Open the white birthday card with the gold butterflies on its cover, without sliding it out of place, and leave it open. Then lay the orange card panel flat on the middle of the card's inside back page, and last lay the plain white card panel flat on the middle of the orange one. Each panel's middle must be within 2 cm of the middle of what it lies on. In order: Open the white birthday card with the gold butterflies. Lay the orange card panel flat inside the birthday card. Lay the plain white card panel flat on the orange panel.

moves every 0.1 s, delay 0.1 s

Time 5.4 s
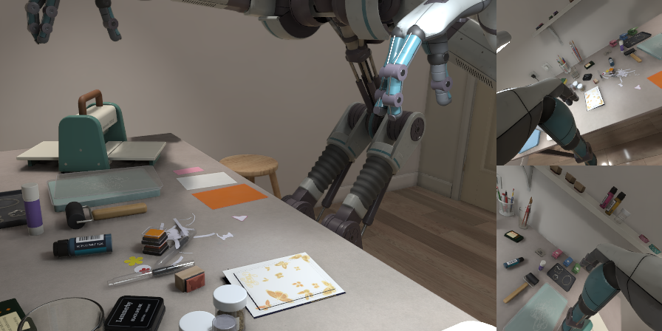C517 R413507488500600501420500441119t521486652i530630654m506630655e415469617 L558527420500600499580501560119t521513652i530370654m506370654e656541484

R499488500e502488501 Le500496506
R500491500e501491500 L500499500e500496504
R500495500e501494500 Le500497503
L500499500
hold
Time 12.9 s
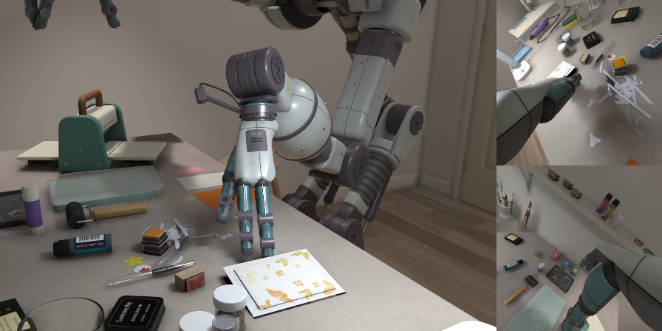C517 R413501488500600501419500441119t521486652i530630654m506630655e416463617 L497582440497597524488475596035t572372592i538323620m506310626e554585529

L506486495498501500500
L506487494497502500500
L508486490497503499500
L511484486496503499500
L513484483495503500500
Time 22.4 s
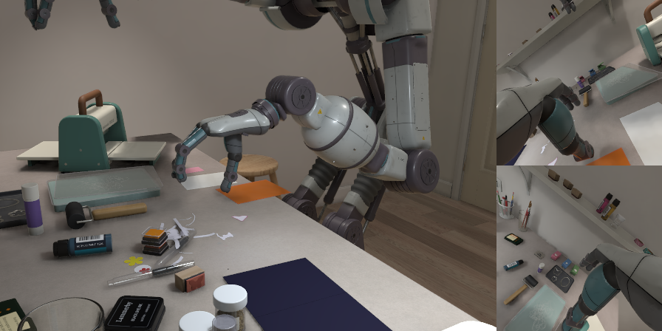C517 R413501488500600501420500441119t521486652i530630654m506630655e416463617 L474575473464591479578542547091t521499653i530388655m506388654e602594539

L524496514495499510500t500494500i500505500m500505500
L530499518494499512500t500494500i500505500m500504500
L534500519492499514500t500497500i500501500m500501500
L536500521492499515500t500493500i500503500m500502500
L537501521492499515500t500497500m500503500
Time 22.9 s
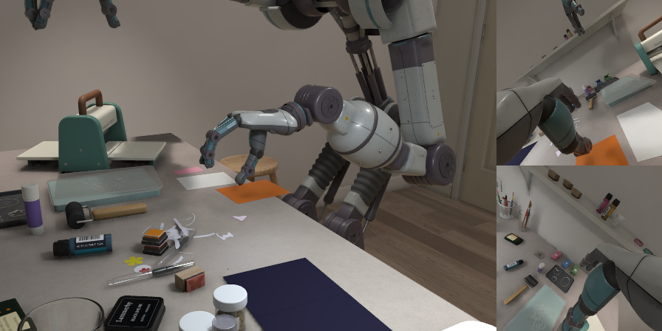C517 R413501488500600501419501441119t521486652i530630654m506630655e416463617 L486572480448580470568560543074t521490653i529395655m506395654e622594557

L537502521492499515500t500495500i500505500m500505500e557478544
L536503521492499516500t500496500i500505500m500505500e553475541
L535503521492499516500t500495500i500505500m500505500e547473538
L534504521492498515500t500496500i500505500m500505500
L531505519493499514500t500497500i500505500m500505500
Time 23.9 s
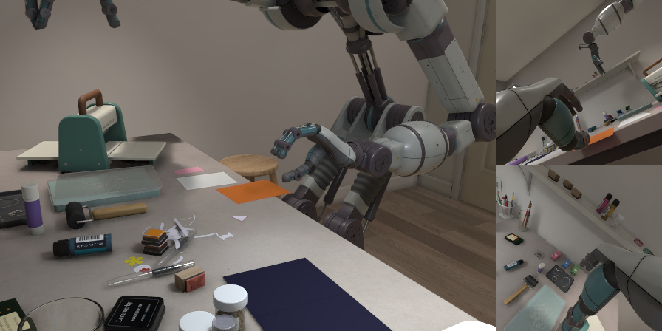C517 R413501488500600501420500441119t521486652i530630654m506630655e416463617 L517578499420537452529592525049t522478653i530409655m506409655e664572589

L489522494t500497500i500505500m500505500
L483512490t500497500i500504500m500505500
L484504491t500497500i500503500
L488501493t500496500
Lt500496500
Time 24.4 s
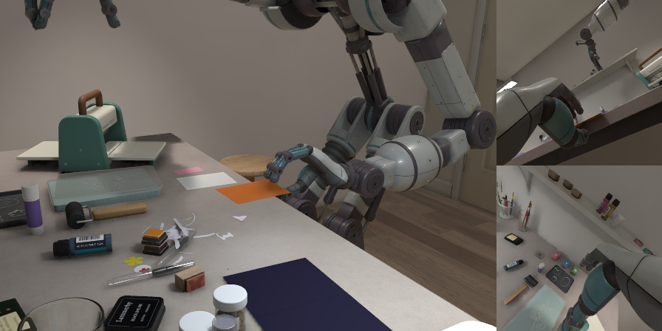C517 R413501488500600501420500441119t521486652i530630654m506630655e416463617 L511587496420537452528593524035t522471653i530416655m506416654e658577585

Lt500498500i500502500m500501500
L500500500i499500500m499500500
Lt500499500i500499500
Li500502500m500502500
L501499500t500496500i500505500m500505500
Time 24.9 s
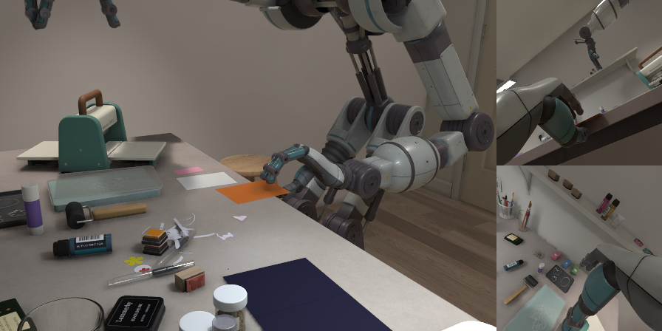C517 R413501488500600501419500441119t521486652i530630654m506630655e416463617 L510587495420537452528593525031t522468653i529417655m505417654e657578584

L501498501t499495500i500505500
L501497501i500506500m500505500
L500497501t500496500i500506500m500505500
L500497500t500496500i500506500m500505500
L500497501t500496500i500506500m500505500
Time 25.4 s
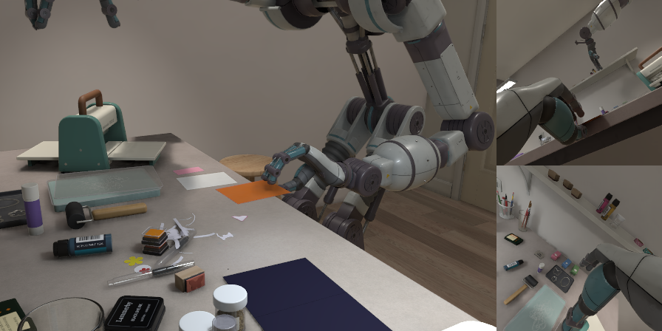C517 R413501488500600501419500441119t521486652i530630654m506630655e416463617 L510586495420537453529593525018t521463653i530425655m505424655e657578585

L501497501t500496500i500506500m500505500
L501497501t500496500i500506500m500505500
L500497500t500496500i500505500m500505500
L500497500t500496500m500505500
Lt500495500
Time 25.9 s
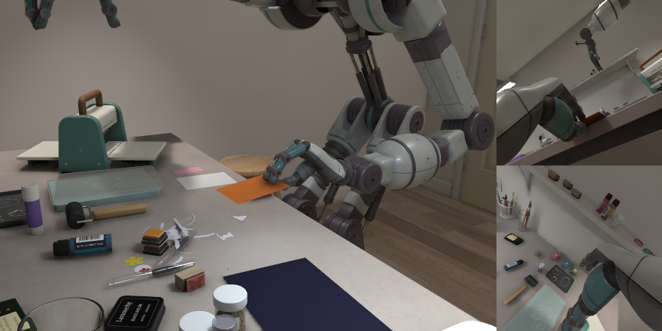C517 R413501488500600501419500441119t521486652i530630654m506630655e416463617 L510585495420537452528593525004t522457653i530434655m505432655e657578585

L500499501t500495500
L499496500t500499499i500503499
L498491499t500496498i500506498m501503498
L495481497t500493497i500508497m501504498
L493473496t501491497
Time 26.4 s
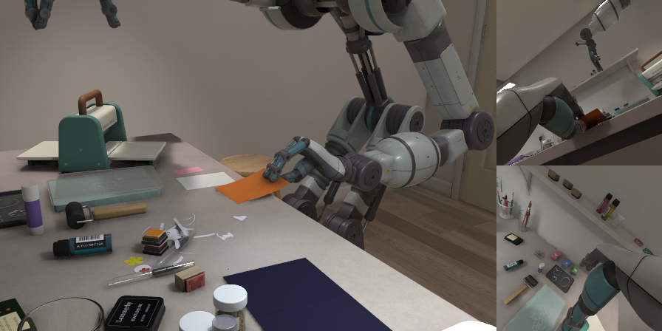C517 R413501488500600501419500441119t521486652i530630654m506630655e416463617 L510582495420537453529593525000t522454653i530436655m506435655e657578585

L493471496
L494472496
L495478497
L497486498
hold
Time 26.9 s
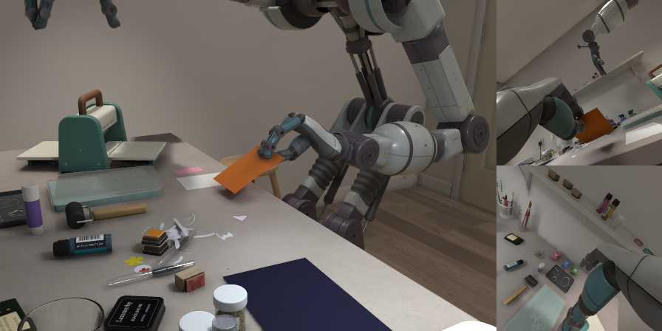C517 R413501488500600501419500441119t521486652i530630654m506630655e416463617 L507568493420537453529593525000t522453653i530437654m506436654e654580584

hold
L500500500
hold
L500500499
L500500495
L501499490
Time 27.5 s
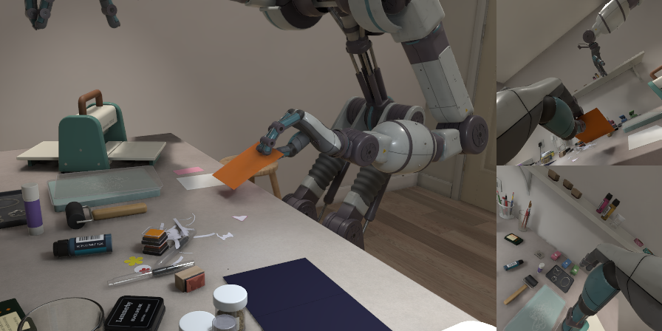C517 R413501488500600501419500441119t521486652i530630654m506630655e416463617 L506567493420537452528593525000t522453653i530437654m506436654e653581584

L503498481
L505498471501501499500
L507498461
L508497455500501499500
L508497452500501499500
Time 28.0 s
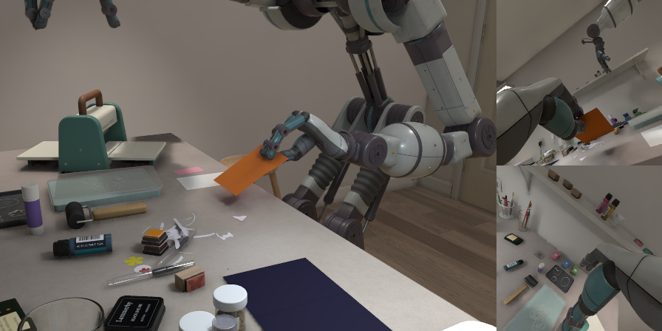C517 R413501488500600501419500441119t521486652i530630654m506630655e416463617 L508566480420538454529592525000t522453653i530437654m506436654e655580571

L508496450500501499500
L509497450500501499500
L509496450500501499500
L508497451500501499500
L508496451500501499500
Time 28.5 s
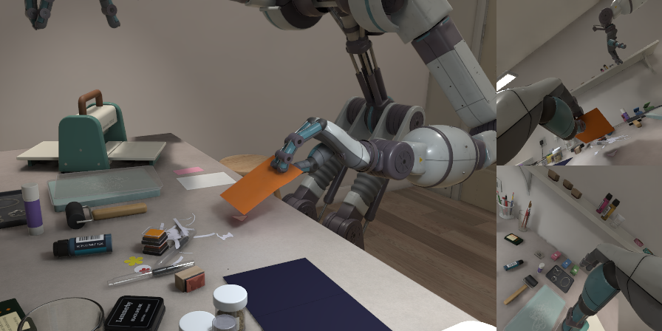C517 R413501488500600501419500441119t521486652i530630654m506630655e416463617 L513564453419540456532592524000t522453653i530437654m506436654e661573543

L509497451500501498500
L509497451
L508496450500500499500
L508496450500501499500
L508497451500501499500
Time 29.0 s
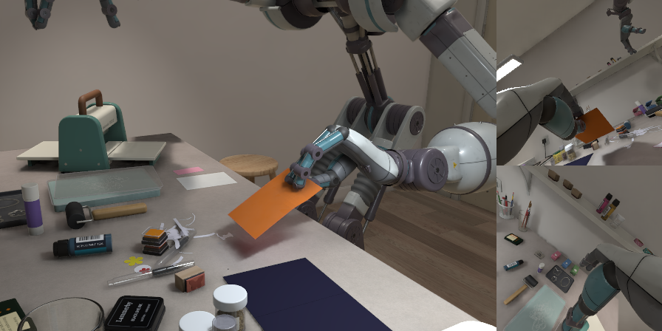C517 R413501488500600501419500441119t521486652i530630654m506630655e416463617 L517562426419541458534591523000t522453653i530437654m506436654e664559517

L508497452500501499500
L505501456500501498500
L500506461
L494513471501500498500
L490517481501500497500
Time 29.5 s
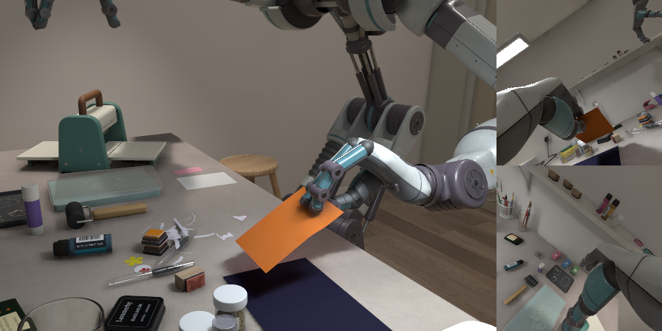C517 R413501488500600501419500441119t521486652i530630654m506630655e416463617 L520562401419543461537590522000t522453652i530437654m506436654e661544496

L490515489
L493510495500499498500t502492498
hold
hold
L500500500
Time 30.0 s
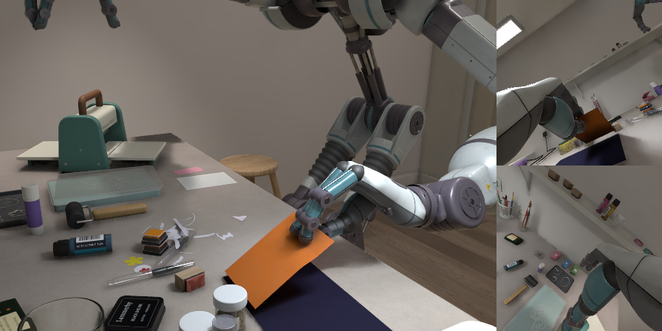C517 R413501488500600501420500441119t521486652i530630654m506630655e416463617 L517568395420546461539589523000t522453653i530437654m506436654e655544491

hold
hold
L500500500
L501502501
L501506501500501500500
L502510501
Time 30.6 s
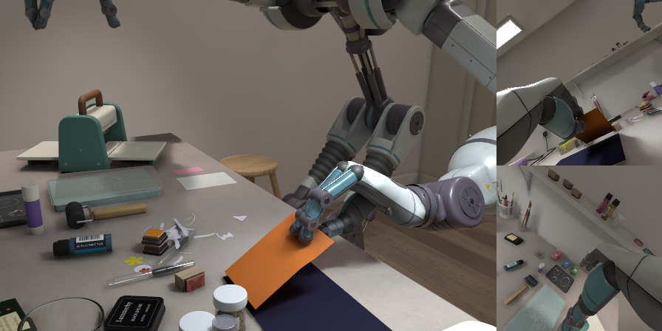C517 R413501488500600501419500441119t521486652i530630654m506630655e416463617 L517569395420546461540589523000t522453653i530437654m506436654e655545491

L503512502500501499500
L504513503500501498500
L504512502501501497500
L505512502502500496500
L505512502502500496500
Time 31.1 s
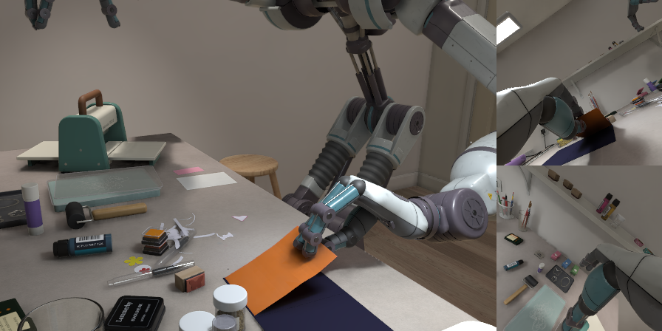C517 R413501488500600501419500441119t521486652i530630654m506630655e416463617 L518575396421548462542588523000t522453653i530437654m506436654e656544491

L504512502502500497500
L503509501501500497500
L502506501501500498500
hold
hold
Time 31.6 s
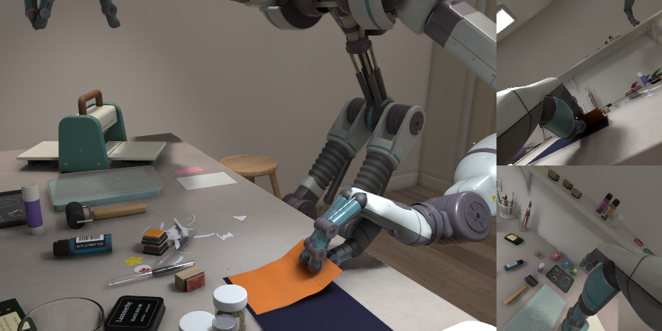C517 R413501488500600501419500441119t521486652i530630654m506630655e416463617 L520580397424553464547584525000t522453653i530437654m506436654e657542491

L500500500
hold
Lt501496499i500502499m500502499
L499498499t500499500i500501500m500501500
L498497499t500501500i500499500m500499500
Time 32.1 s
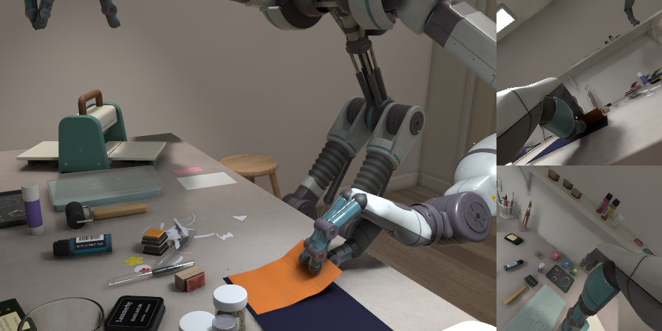C517 R413501488500600501419500441119t521486652i530630654m506630655e416463617 L520581397424554464547584526000t522453653i530437654m506436654e657542491

L498497499
L499498500t500501500i500499500m500498500
L501498500i500499500m500498500
L504498502t500505500i500495500m500495500
L508497503t500510500i500485501m500490500
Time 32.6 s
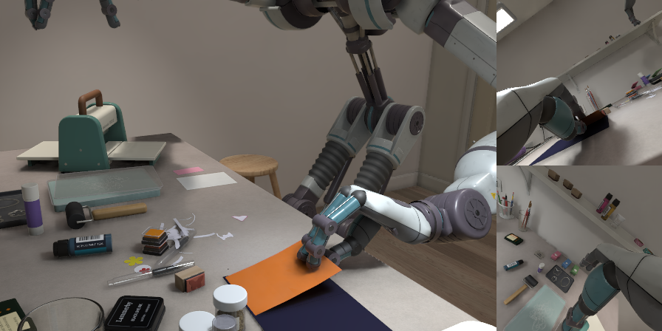C517 R413501488500600501420500441119t521486652i530630654m506630655e416463617 L520579397424554464547584526002t522456653i530435655m506433655e657541490

L512497505t500511500i500485501m500487500
L517497507t500511500i500487500m500487500
L519496509t500511500i500490499m500488500
L518494509t500509500i500491499m500491500
L516492507t500505500
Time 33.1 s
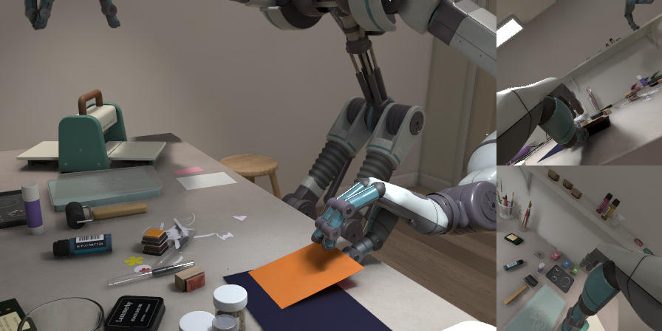C517 R413501488500600501419500441119t521486652i530630654m506630655e416463617 L528577401424554464547584526037t522472653i530415655m506414654e664538494

L512489505t500501500
L507491503t500499500
L503495501
hold
hold
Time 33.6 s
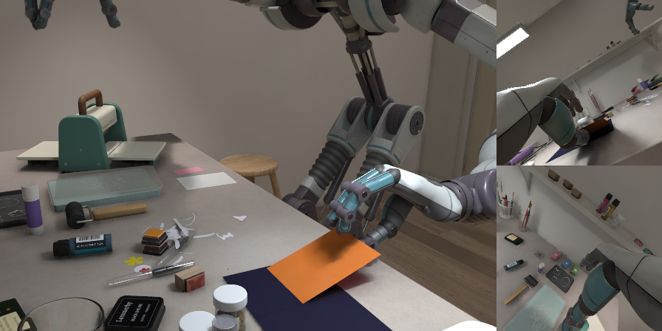C517 R413501488500600501420500441119t521486652i530630654m506630655e416463617 L533573403424554464547584526043t522474653i530411654m506411654e670534496

hold
L497500499501499498500t500503500i500497500m500497500
L494499497502498497500t500502500i500498500
L490499494502497495500t500505500i500495500m500495500
L486500493503497492500t500501500i499499500m500498500
L484500492504497491500t500504500i499496500m500496500
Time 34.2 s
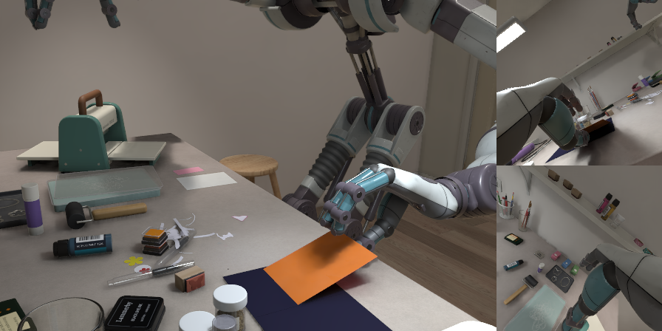C517 R413501488500600501419500441119t521486652i530630654m506630655e416463617 L530573401427558463550582529049t522476653i530408654m506408654e668534495

L485500492505496491500t500501500i500499500m500499500
L485501492505495492500t500505500i500496500m500496500
L484500492504496492500t500501500i500499500m500499500
L484501492504496491500t500504500i500496500m500496500
L484501491504496491500t500506500i500493500m500494500
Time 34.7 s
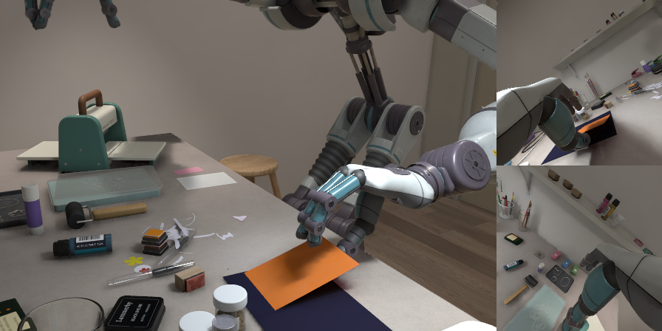C517 R413501488500600501419500441119t521486652i530630654m506630655e416463617 L522574397440572464560570539057t521481653i530404654m506403655e663533489

L485503492505496492500t500506500m500494500
L487503493504496492500t500504500
L491503495503497494500
L494501496502498496500
hold
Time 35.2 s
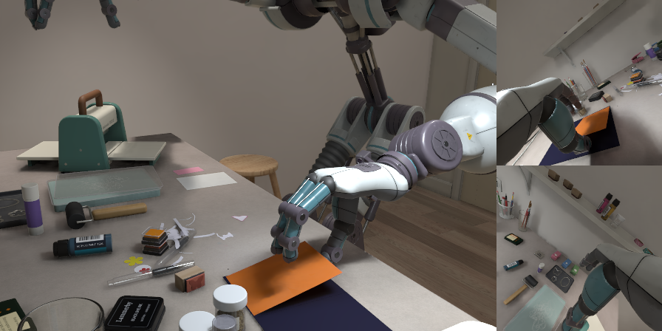C517 R413501488500600501420500441119t521486652i530630654m506630655e416463617 L516576393454582466566557549070t521487653i530397654m506397655e655532482

hold
hold
hold
L499501500t500501500i500499500m500499500
L499501499t500505500i500496500m500495500
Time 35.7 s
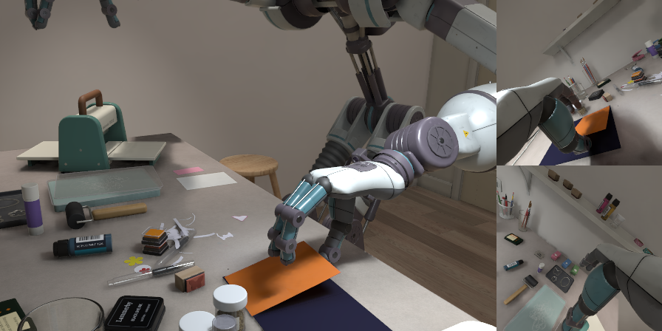C517 R413501488500600501419500441119t521486652i530630654m506630655e416463617 L515576392456583466567556550070t521487653i530397654m506397655e654532481

L500500499t500508500i500492500m500492500
L502499500t500509500i500491500m500491500
L504499502
L507499503
L509499503t500503500
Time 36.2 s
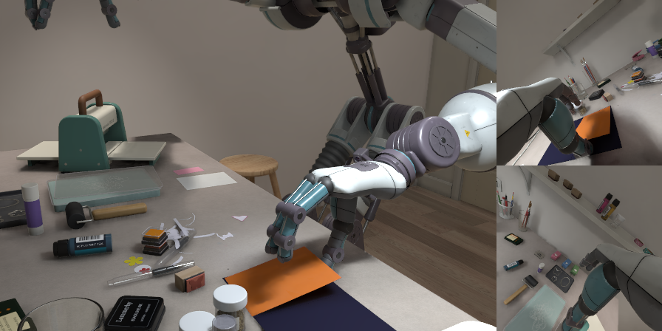C517 R413501488500600501420500441119t521486652i530630654m506630655e416463617 L516576392456583466566556550088t521496653i530387654m506387655e655532481

L510498504
L510498504
L509498504t500499500
hold
hold
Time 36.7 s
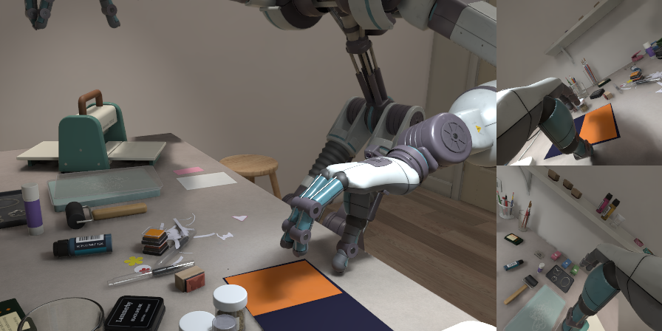C517 R413501488500600501419500441119t521486652i530630654m506630655e416463617 L521575394456583466567556550091t521498653i530387654m506387655e659529484

hold
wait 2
L498500504
L493500509
L486500518501501499500
L480498526501502498500
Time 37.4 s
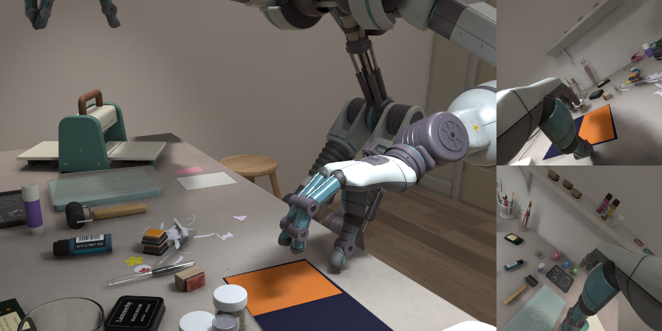C517 R413501488500600501419500441119t521486652i530630654m506630655e416463617 L520575396456583467567556550090t521497653i530387654m506387655e659531485

L475497533501503498500
L471498537501503499500
L470498539501503499500
L470498539501503498500
L469497539501503498500
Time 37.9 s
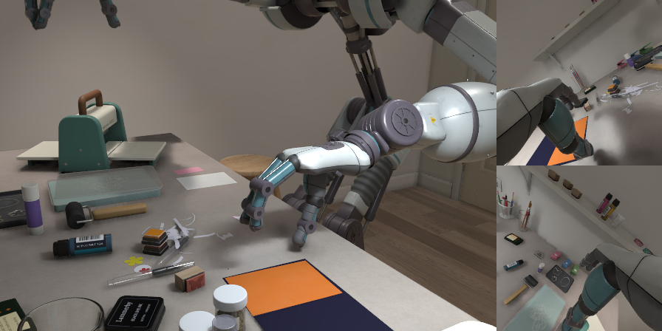C517 R413501488500600501419500441119t521486652i530630654m506630655e416463617 L506574414457585470570553548090t521497653i530387654m506387655e654541487

L469497539501503499500
L470498540501503499500
L470498540502503498500
L470497539502503498500e476517501
L470497539501503499500e475517502
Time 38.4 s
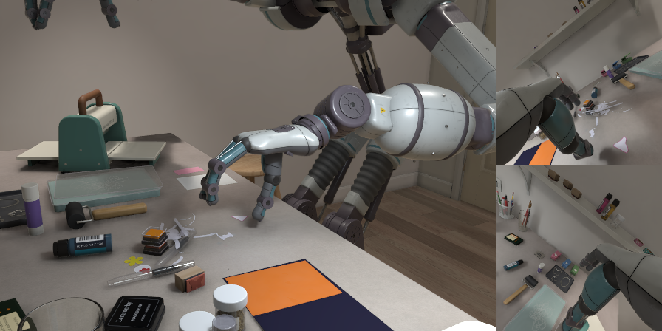C517 R413501488500600501419500441119t521486652i530630654m506630655e416463617 L489573436459587474575549545090t521497653i530387654m506387655e642553489

L470498539501503499500
L470498539501503498500
L470498539501503498500
L470498539501503499500
L470498539502503499500
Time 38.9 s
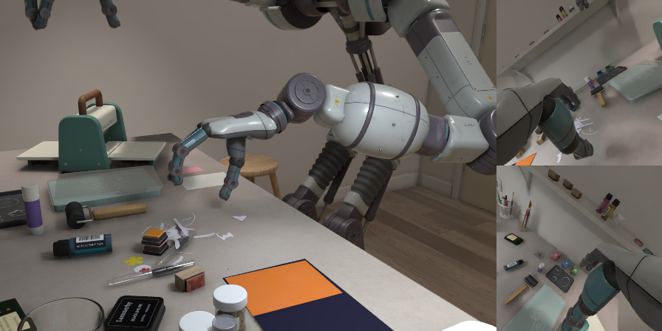C517 R413501488500600501419500441119t521486652i530630654m506630655e416463617 L473572457460589477578546542090t521497653i530387654m506387655e627563492

L470497540502503498500
L470497540501503498500
L470498539501503498500e464513508
L473501535e467512509
L476505531501502499500
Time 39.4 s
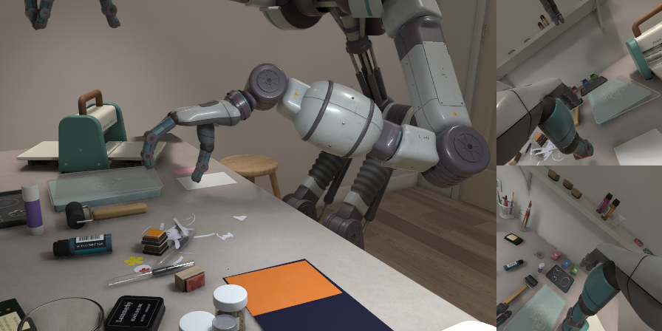C517 R413501488500600501419500441119t521486652i530630654m506630655e416463617 L456571479462591482582542539090t521497653i530387654m506387655e607573496

L481510526
L485511520
L490511515
L493508509
L497505504
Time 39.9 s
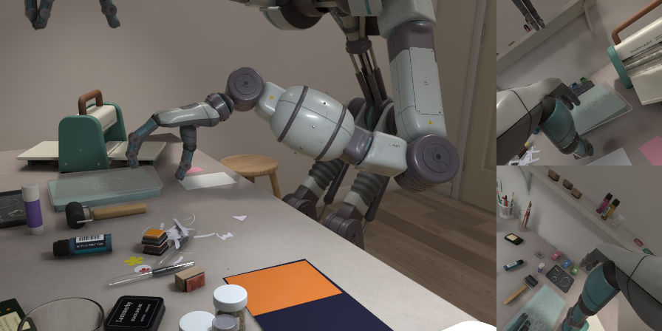C517 R413501488500600501419500441119t521486652i530630654m506630655e416463617 L447576492463591483583541538090t521497653i530387654m506387655e596579503

hold
L500500500
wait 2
L500502500
L500504500
L500505500
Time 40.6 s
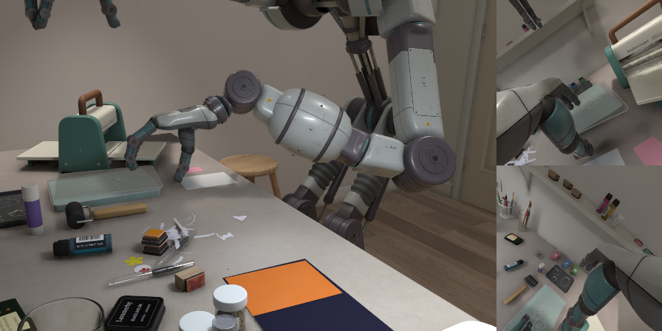C517 R413501488500600501419500441119t521486652i530630654m506630655e416463617 L446578493463591483583541538090t521497653i530387654m506387655e595579504

L500505500
L500505500
L500500500
Lt501501500
hold
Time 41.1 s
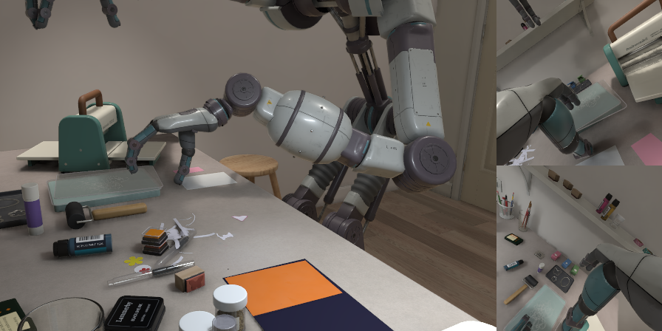C517 R413501488500600501419500441119t521486652i530630654m506630655e416463617 L446579493463592483583540538089t521496653i530387654m506387655e596580505

hold
hold
hold
L500502500
L500503500
L502503501
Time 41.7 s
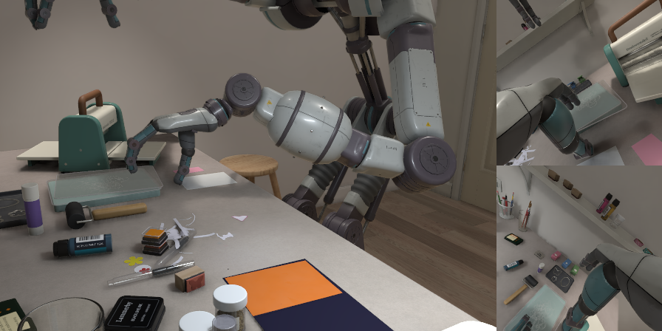C517 R413501488500600501419500441119t521486652i530630654m506630655e416463617 L446579493463591483583541538090t522497653i530387654m506387655e596580505

L504503501t500501500
L507502503
L510502504t499504500
L512502505
L514502506t499505499
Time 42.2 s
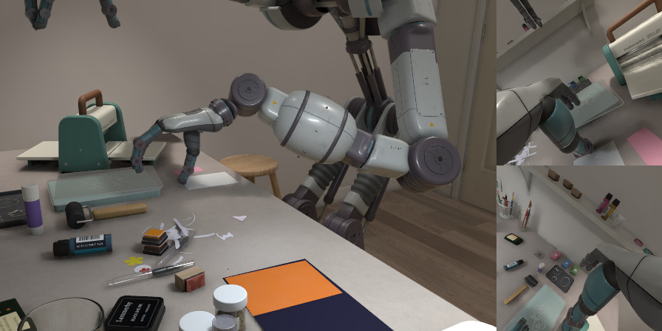C517 R413501488500600501419500441119t521486652i530630654m506630655e416463617 L449579495463591483583541538088t522494654i530387654m506387655e599580505

L516502507t500505499
L516502507t500506499
L515502507
L515502506t500505500
L514502505t500505500
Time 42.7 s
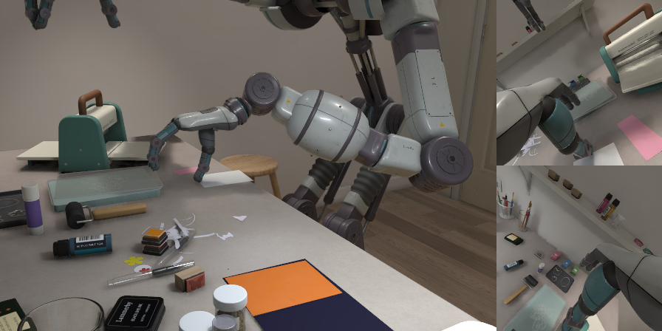C517 R413501488500600501420500441119t521486652i530630654m506630655e416463617 L457579499463591483583541538090t521497653i530387654m506387655e606580507

L511502505
L508503503
L506503502t500504499
hold
hold
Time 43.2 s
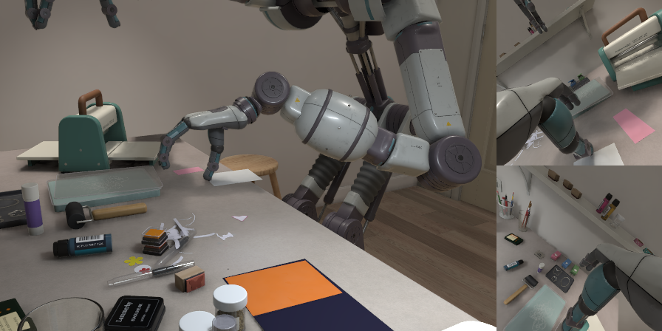C517 R413501488500600501419500441119t521486652i530630654m506630655e416463617 L462579501463591483583541538090t521497653i530387654m506387655e611580508

hold
L499496499i500501500m500501500
L498490499t499500500i500502500m500502500e496496493
L501487501499500502500t500496501m500501500e501497495
L508489504499500504500t500492501i500503500m500501500
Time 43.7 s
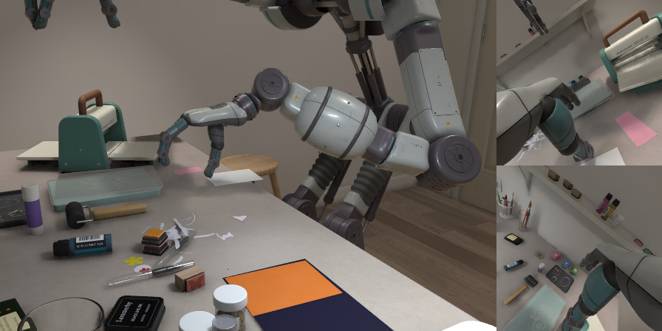C517 R413501488500600501420500441119t521486652i530630654m506630655e416463617 L462576500463591483583541538091t521499653i530388654m506388655e611579507

L517493507498500507500t500496500i500503500m500503500
L524496510496499511500t500496500i500506500m500505500
L531499512495499513500t500496500i500506500m500505500
L535499514494499515500t500496500i500506500m500505500e558501543
L535499515494499516500t500496500i500505500m500505500e559497547
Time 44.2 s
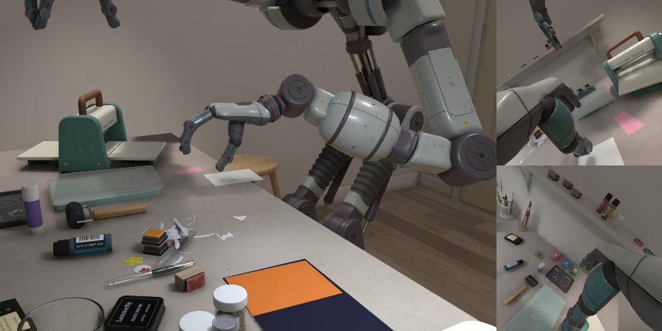C517 R413501488500600501419500441119t521486652i530630654m506630655e416463617 L473573505447582477574557535077t521491653i530395654m506393655e627580516

L535500515494499516500t500496500i500505500m500505500e555497557
L534502515494499516500t500496500i500505500m500505500e549498568
L534502515494499515500t500495500i500504500m500505500
L531503513494499514500i500505500m500505500e528499592
L527503511495499512500t500496500i500503500m500505500
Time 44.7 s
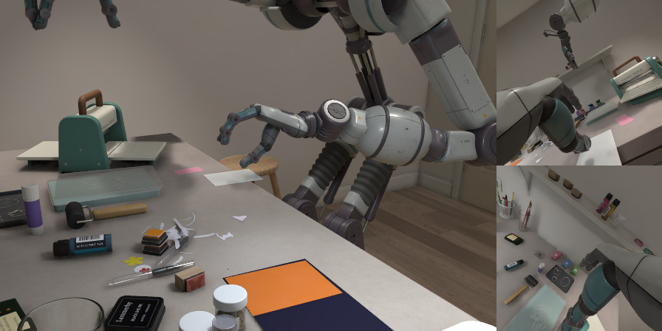C517 R413501488500600501420501441119t521486652i530630654m506630655e416463617 L490572513427561469554579529063t521485653i530402654m506401655e655579548

L524504511496499511500t500496500i500503500m500505500
L523506511496499511500t500496500i500503500m500505500
L523508510496499511500t500496500i500504500m500504500e480493594
L519514508496499509500t500496500i500505500m500504500e478492572
L513522505498499506500t500495500i500504500m500504500e478494551
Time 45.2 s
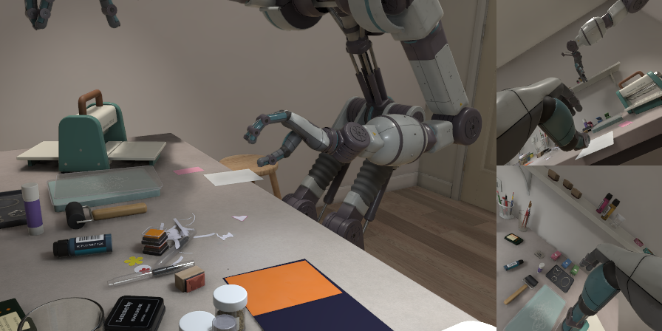C517 R413501488500600501419501441119t521486652i530630654m506630655e416463617 L503573519416542465536591522051t521479653i530408654m506408655e655576599

L505528502499499503500t500495500i500504500m500505500e483499527
L499531500t500495500i500504500m500504500e492503504
L491525496t500495500i500504500m500505500e492508491
L483514493t500495500i500504500
L482506492t500495500
